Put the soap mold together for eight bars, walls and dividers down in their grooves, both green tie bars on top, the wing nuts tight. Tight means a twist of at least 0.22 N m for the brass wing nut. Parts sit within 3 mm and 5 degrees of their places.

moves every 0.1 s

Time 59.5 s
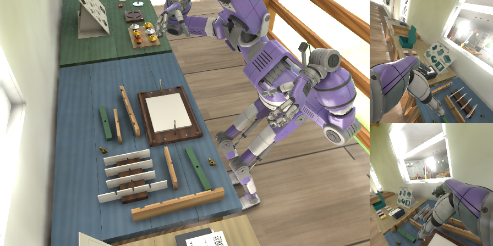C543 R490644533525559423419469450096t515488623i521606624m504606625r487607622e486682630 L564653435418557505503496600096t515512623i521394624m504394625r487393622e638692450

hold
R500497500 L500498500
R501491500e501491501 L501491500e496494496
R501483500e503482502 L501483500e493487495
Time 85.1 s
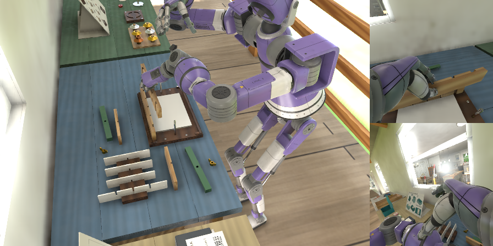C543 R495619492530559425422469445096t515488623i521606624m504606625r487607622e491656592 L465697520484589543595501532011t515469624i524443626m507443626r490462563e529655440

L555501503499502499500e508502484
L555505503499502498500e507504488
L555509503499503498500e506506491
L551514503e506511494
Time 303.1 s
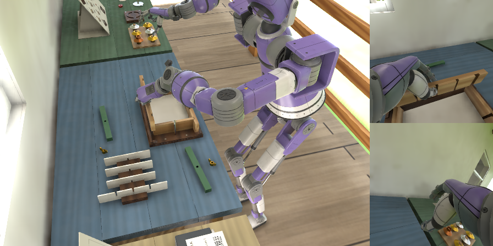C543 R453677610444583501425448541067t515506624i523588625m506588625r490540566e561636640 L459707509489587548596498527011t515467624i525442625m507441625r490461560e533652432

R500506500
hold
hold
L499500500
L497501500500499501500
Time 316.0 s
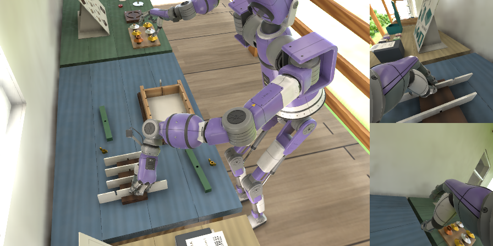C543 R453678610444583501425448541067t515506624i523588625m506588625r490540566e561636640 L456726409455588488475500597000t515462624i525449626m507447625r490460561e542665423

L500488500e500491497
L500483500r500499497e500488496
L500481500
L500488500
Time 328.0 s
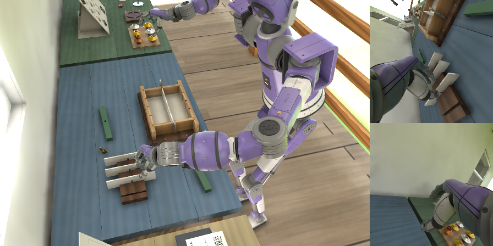C543 R453677609444583501425448541067t515506624i523588625m506588625r490540566e561636640 L461719424448584485526499404023t515472624i524435626m507434625r490460566e560659407

L495517499t500495500i500506500m500505500
L496516499t500496500i500506500m500505500
L496514500t500496500i500506499m500505500
L497508500500500500500t500496500i500507499m500505500
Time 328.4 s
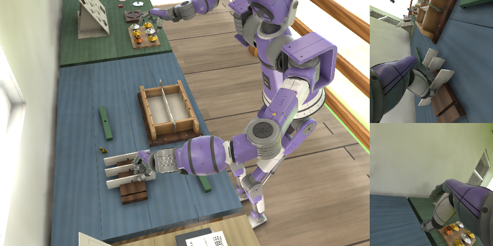C543 R453677609444583501425448541067t515506624i523588625m506588625r490540566e561636640 L459726424448584485526499404009t515466624i524443626m507441625r490460566e558664409

Lt500496500i500506500m500505500
Lt500495500m500505500
Lt499499500i500499500m500505500
Lt500497499i499503499m500501500
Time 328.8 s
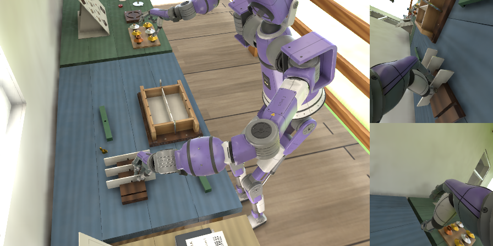C543 R453677610444583501425448541067t515506624i523588625m506588625r490540566e561636640 L458727424448584485526499403002t515463625i524447626m507447626r490460566e557664410

Lt501492497i499506498m499502498r500500498
Lt501487495i498508497m499503497r500500497
Lt501487495m499504497
Li498509497m500505498r500500497
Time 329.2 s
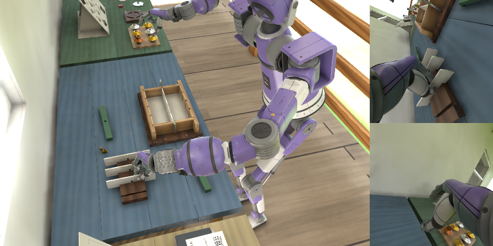C543 R453678610444583501425448541067t515506624i523588625m506588625r490540566e561636640 L458727424448584485526499403000t515462624i524447626m506447624r490460563e557664410

L500499499t501488496r500500497
L500494500
L500488500r500499497
L500483500
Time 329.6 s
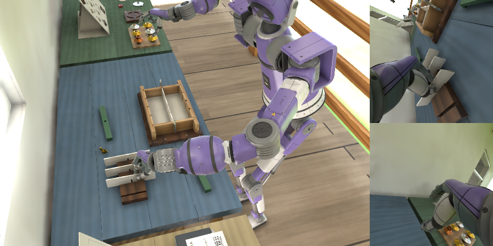C543 R453677609444583501425448541067t515506624i523588625m506588625r490540566e561636640 L458725424448584485526499404000t515462624i525448626m507447625r490460560e558663409

L501482500
L500487500r500499498
L500495500
hold
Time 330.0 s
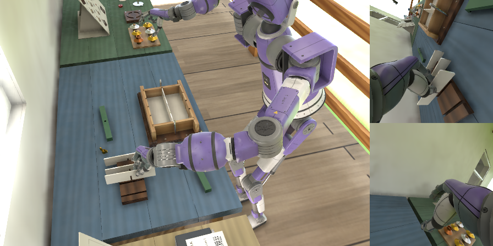C543 R453677609444583501425448541067t515506624i523588625m506588625r490540566e561636640 L459719424448584485526499403000t515462624i524449626m507447625r490458557e558660408

Lt502487496r500499498
Lr500501502
Lr500501502
hold
Lr500501502
hold
hold
Lr500501501
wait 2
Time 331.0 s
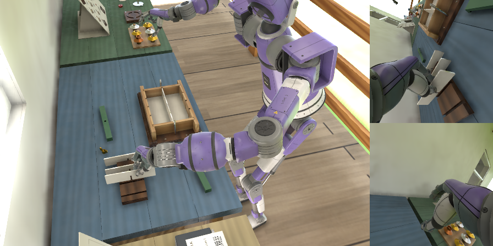C543 R453677609444583501425448541067t515506624i523588625m506588625r490540566e561636640 L459720424448584485526499404000t515462624i524449626m507447625r490461561e558660408

hold
L500488501e501490498
L501475503e503483495
L505465512e507478492
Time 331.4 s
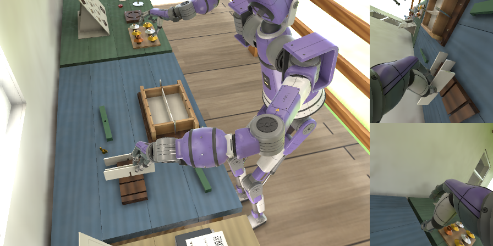C543 R453677609444583501425448541067t515506624i523588625m506588625r490540566e561636640 L459713425448584485526499404000t515462624i524449626m507447625r490461561e559657407

L511466525501500500500e511478490
L515471537502499501500e513478490
L518484544502499500500e511483493
L519489547502500500500e507484496
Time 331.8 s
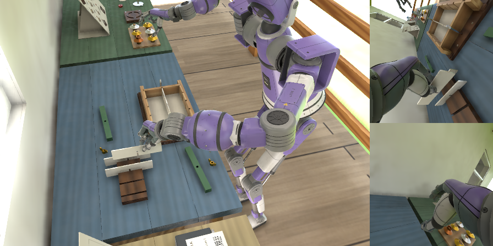C543 R453677610444583501425448541067t515506624i523588625m506588625r490540566e561636640 L465703441447584486527501404000t515462624i524449626m507447625r490461561e563648403

L519491547503500501500e504483498
L520493549
L521494549502499500500
L521497550503499500500
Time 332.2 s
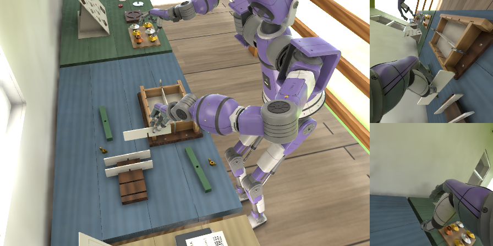C543 R453677609444583501425448541067t515506624i523588625m506588625r490540566e561636640 L473700461446583488528504404000t515462624i524449626m507447625r490461561e563640404

L521500550
L520504550502500500500
L520506549502500501500
L519508547503499501500
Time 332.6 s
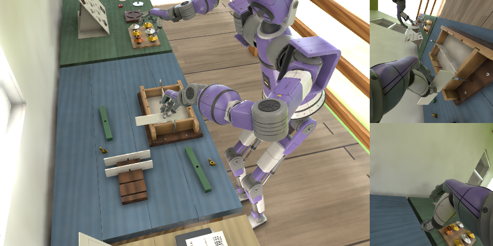C543 R453678609444583501425448541067t515506624i523588625m506588625r490540566e561636640 L481702482446583490528507404000t515462624i524449626m507447625r490461561e558642407

L519508548503499501500
L519508548503499501500
L519509546
L514513533501499501500
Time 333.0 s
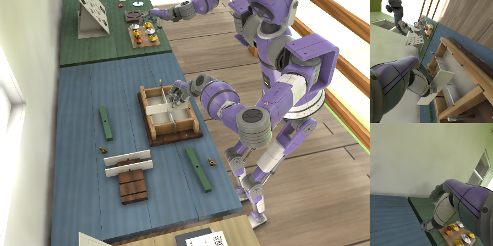C543 R453677610444583501425448541067t515506624i523588625m506588625r490540566e561636640 L489706502445583492529510405000t515462624i524449626m507447625r490461561e550655413

L509516521501500501500
L504511510
hold
hold
hold
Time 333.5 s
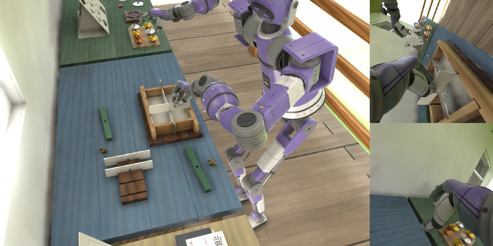C543 R453677609444583501425448541067t515506624i523588625m506588625r490540566e561636640 L490709506444583493530511405000t515462624i524449626m507447625r490461561e548661416

L501504500500499500500
L501507500
L501509500500499501500
L500511500
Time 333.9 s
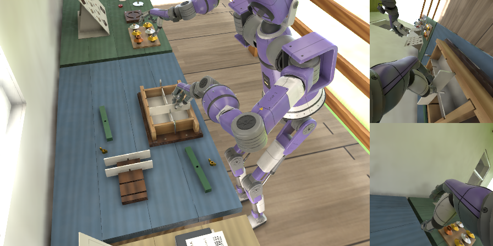C543 R453677609444583501425448541067t515506624i523588625m506588625r490540566e561636640 L491712506444582492531512406000t515462624i524449626m507447625r490461561e548664416

L500514500
L500517500e501508502
L500518500
L500518500
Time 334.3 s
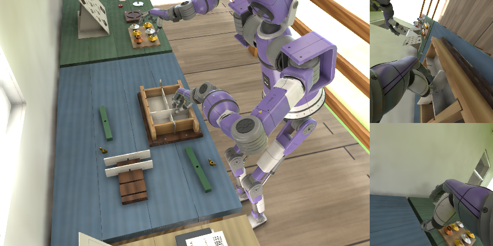C543 R453678609444583501425448541067t515506624i523588625m506588625r490540566e561636640 L490719506444582492531512406000t515462624i524449626m507447625r490461561e549668417

L500515500
L501511500
L501506500
L500502500
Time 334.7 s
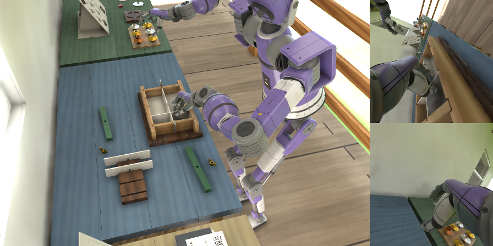C543 R453677609444583501425448541067t515506624i523588625m506588625r490540566e561636640 L491723506444582492531512406000t515462624i524449626m507447625r490461561e550671418

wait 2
Lt501493498i499504499m500503499r500501500
L500501500t501500500i500500501m500501500r500500501
Lt500501500i500499500m500499500r500499500
Lt500502500i500498500m500498500r500499500
Lt500502500i501495501m500497500
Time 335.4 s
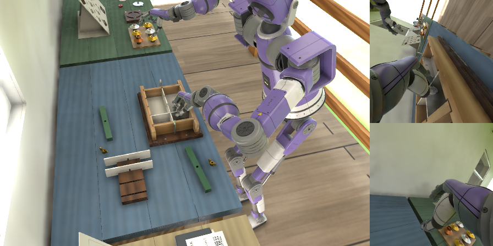C543 R453678610444583501425448541067t515506624i523588625m506588625r490540566e561636640 L491723506444582492531512406002t514465625i524449626m507446625r490460561e550671418

L499499499t501502500i500495500m500497500
L499492499t501507500i501485500m500492500r500500502
L500485500t501508500i500483499m500491500r500500503
L500482500t500505500i500486499r500500504
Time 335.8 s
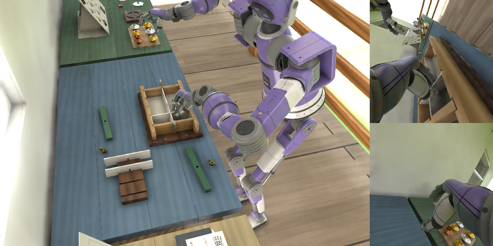C543 R453677609444583501425448541067t515506624i523588625m506588625r490540566e561636640 L490720505444582492531512406017t515471625i524439626m507438625r490460562e549669417

L500483500t500501500i500495499
L500489500i500501500r500500502
Lm499500500
hold
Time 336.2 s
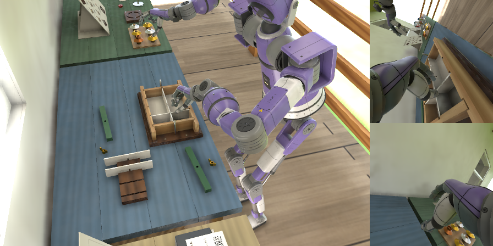C543 R453677609444583501425448541067t515506624i523588625m506588625r490540566e561636640 L490715506444582492531512406022t515472625i524435625m506435625r490460566e549666417

hold
hold
L499489497t500502500i500498500m500498500
L496479492500500499500
L489478478499500499500
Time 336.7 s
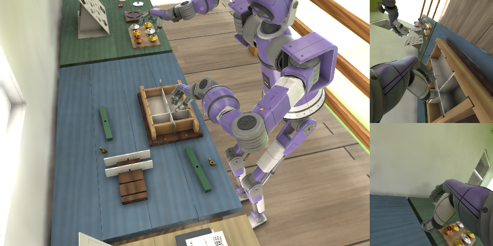C543 R453677609444583501425448541067t515506624i523588625m506588625r490540566e561636640 L490711504444582492531511406025t515473625i524433625m506433625r490460566e549662416

L482484464498501499500
L478488456498501499500e515464482
L477489453498501499500e514462486
L477492454498501499500
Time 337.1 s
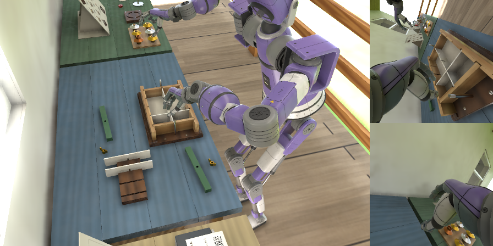C543 R453677609444583501425448541067t515506624i523588625m506588625r490540566e561636640 L483706490445583490530509405026t515474625i524433625m506433625r490460566e555648409

L477494455498501499500
L477497454498501498500
L477499453498501499500
L477502454497500499500
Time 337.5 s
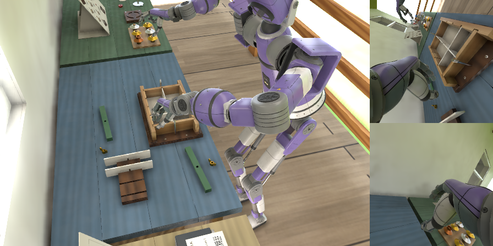C543 R453677610444583501425448541067t515506624i523588625m506588625r490540566e561636640 L473704468446583489528505404026t515474625i524433625m506433625r490460566e558635408

L477506454497500499500
L478509455498501499500
L478511455498502499500
L480515459498501499500
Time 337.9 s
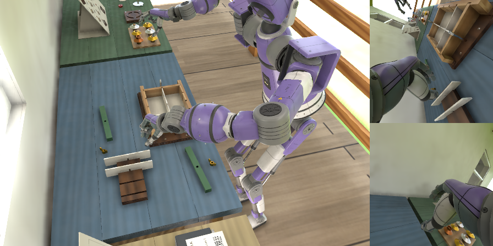C543 R453677609444583501425448541067t515506624i523588625m506588625r490540566e561636640 L465706450447584487528502404026t515474625i524433625m506433625r490460566e559646406

L483519465498501500500
L488524477
L495524490499500500500
L499515497
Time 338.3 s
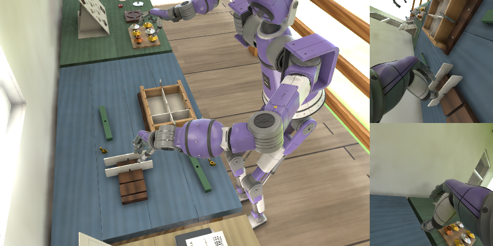C543 R453677609444583501425448541067t515506624i523588625m506588625r490540566e561636640 L459716438448584486526500404026t515474625i524433625m506433625r490460566e557655408

hold
hold
hold
L497507500t500495500i500503500m500503500e496501503
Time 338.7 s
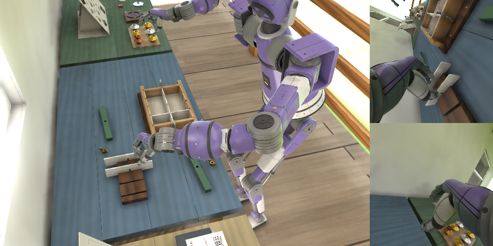C543 R453677609444583501425448541067t515506624i523588625m506588625r490540566e561636640 L459717437448584486527500404026t515474625i524433625m506433625r490460566e557655408

L494514500t500493500i500505500m500505500
L493518500499501500500i500505500m500505500
L494518500t500494500i500506500m500505500
L495516500t500495500i500505500m500505500
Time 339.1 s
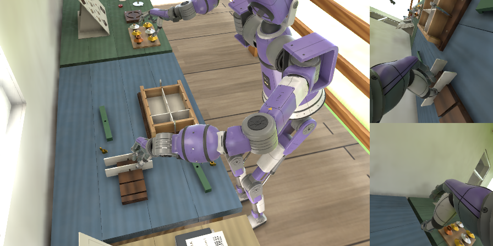C543 R453678609444583501425448541067t515506624i523588625m506588625r490540566e561636640 L456724437448584485526499403013t515467625i524438626m506438626r490460566e554659411

L496514499t500494500i500506500m500505500
L498508499t500494500i500506500m500506500
Lt500494500i500506500m500506500
L500500500t500495500i499506500m500506500
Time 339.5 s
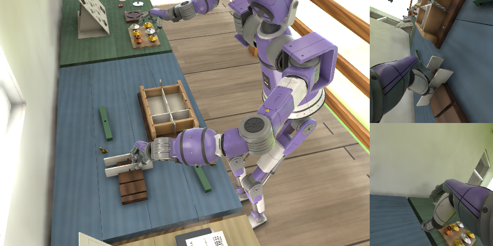C543 R453677609444583501425448541067t515506624i523588625m506588625r490540566e561636640 L455727437448584485526499403002t515461625i524445626m506445626r490460566e553662412

Lt500495498i499502499m500502499
Lt501489496i498504498m500503498r500499499
Lt502484494i498505497m500504497r500500497
Lt502484494i499506497m500506496
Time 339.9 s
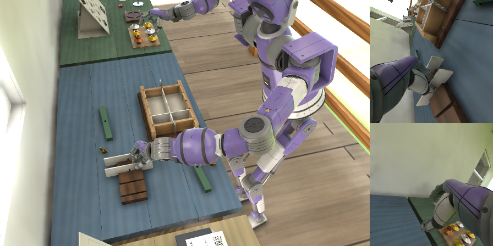C543 R453678609444583501425448541067t515506624i523588625m506588625r490540566e561636640 L455727437448584485526499403000t515460625i523445626m506445626r490460564e553662412

L500499500t502486495i499507497r500500497
L500494500r500500497
L500488500t501487495
L500483500r500499497
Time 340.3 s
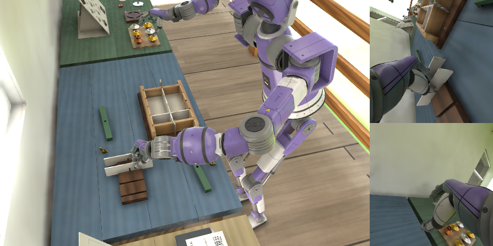C543 R453677609444583501425448541067t515506624i523588625m506588625r490540566e561636640 L455725437448584485526499403000t515459625i524445626m507445625r490460561e553661412

L500481500
L500487500r500499497
hold
L500500500
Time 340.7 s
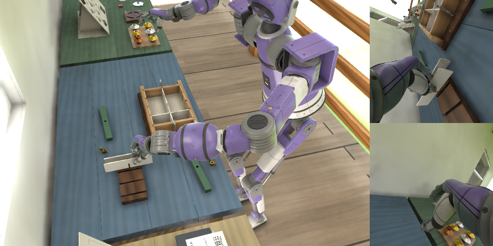C543 R453677610444583501425448541067t515506624i523588625m506588625r490540566e561636640 L455720437448584485526499403000t515459624i524445626m507445625r490459557e554658411

Lm499507497r500499499
Lr500501502
Lr500501502
hold
Lr500501502
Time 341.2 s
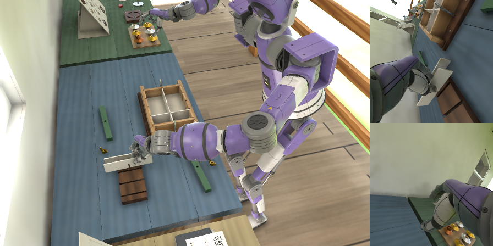C543 R453677609444583501425448541067t515506624i523588625m506588625r490540566e561636640 L455720437448584485526499403000t515459624i524445626m507445625r490460560e554658411

hold
hold
Lr500501501
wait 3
L500488501e500489498
L501475503e502481495
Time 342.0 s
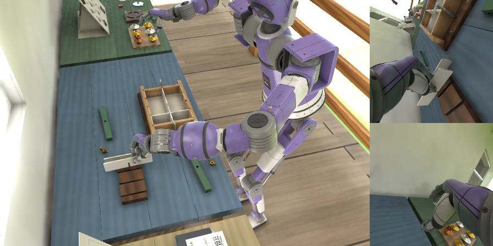C543 R453677609444583501425448541067t515506624i523588625m506588625r490540566e561636640 L455717437447584485526499403000t515459624i524445626m507445626r490461561e554657410

L505465513501500501500e505475493
L511466525
L515473537
L518484545501500500500
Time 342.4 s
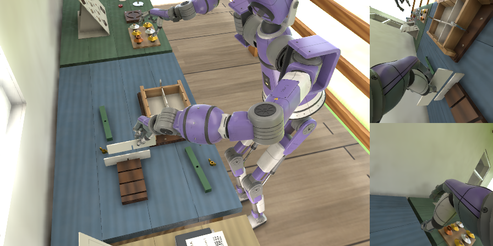C543 R453677609444583501425448541067t515506624i523588625m506588625r490540566e561636640 L460705449447583486526500403000t515459624i524445626m507445625r490461561e556646408

L520489549
L520491548501500500500e494469507
L520493549502500500500e488463514
L521495550502501500500e487472515
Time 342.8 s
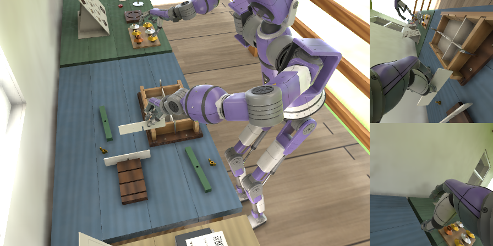C543 R453678609444583501425448541067t515506624i523588625m506588625r490540566e561636640 L468701470446583487526502403000t515459624i524445626m507445625r490461561e553633411

L521498550e489495510
Re500502500 L520500549501500500500
L519503548502499501500
L520507549
